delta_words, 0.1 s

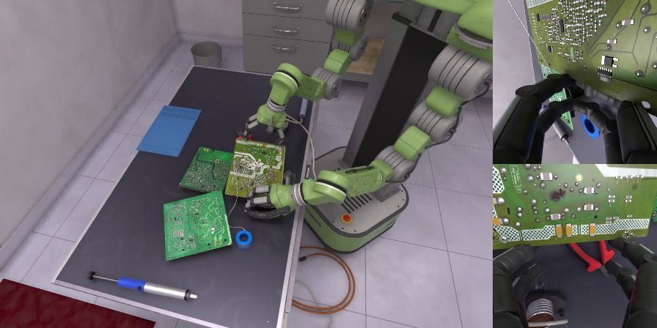R 42 741 734, -26 96 2, -96 -26 13, 80, tips 19 -49 147, 18 48 147, -18 48 147, -18 -48 147. L 1 755 467, -81 57 14, 56 82 -10, 0, tips 18 5 144, 18 -4 145, -18 -6 145, -18 3 143. Camera 818, -1 77 64, 100 2 0

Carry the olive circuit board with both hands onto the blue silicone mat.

R left 8 up 6 near 1 cw 1 open 1t502499500i500500500m500500500r500500500 L left 7 up 6 away 15 ccw 1t500475484i500535474m500537473r500466476
